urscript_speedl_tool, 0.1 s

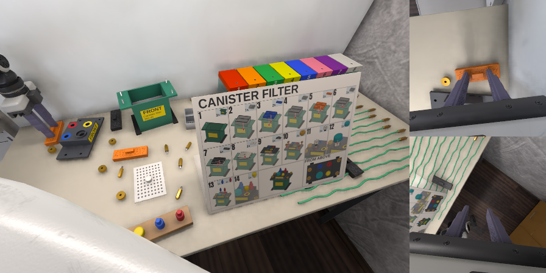R 585 192 146, 1 100 1, 65 0 -76, 46. L -583 481 460, 0 100 0, -31 0 95, 46. Base. Head 23 49. Camera 512, 0 75 66, 100 0 0

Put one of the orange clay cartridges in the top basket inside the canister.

speedl(in_tool([0.000, 0.000, 0.000, 0.00, 0.00, 0.00]), a=5) # right
rq_move(164) # right
speedl(in_tool([0.000, 0.000, 0.000, 0.00, 0.00, 0.00]), a=5) # left
rq_move(208) # left
set_base([0.000, 0.000, 0.00])
set_head([0.00, 0.00])
